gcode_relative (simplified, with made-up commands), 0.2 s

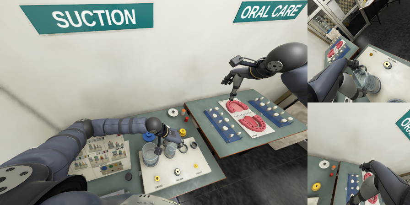R 564 -258 1228, 0 1 -100, 100 1 0, 96, tips 15 -12 123, 21 106 124, 4 106 125, -13 107 122, -28 104 102. L 364 -45 951, 0 0 -100, -18 98 0, 53, tips 16 -12 125, 24 -80 125, 6 -80 125, -10 -43 56, -22 -42 50. Base. Camera 129 15 1539, 67 13 -73, 19 -98 0

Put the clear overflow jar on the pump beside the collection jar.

T2 G91 G1 X-0.6 Y0.6 Z-4.5 A0.0 B0.0 C0.0 S38.7
